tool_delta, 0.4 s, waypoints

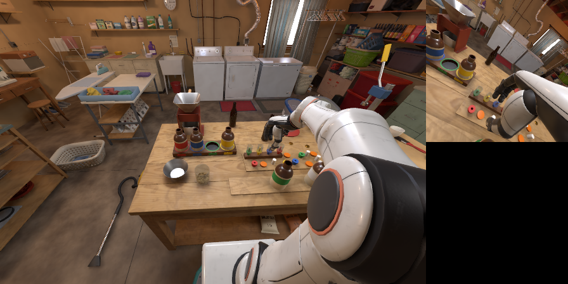R 298 486 548, 0 100 3, 1 -3 100, 54, tips 21 29 176, 34 104 178, 8 105 178, -14 57 94, -30 56 84. Base. Camera 748, 0 66 75, 100 0 0

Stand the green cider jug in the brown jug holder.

R425421503502500501501m500500500r500500500l500500499
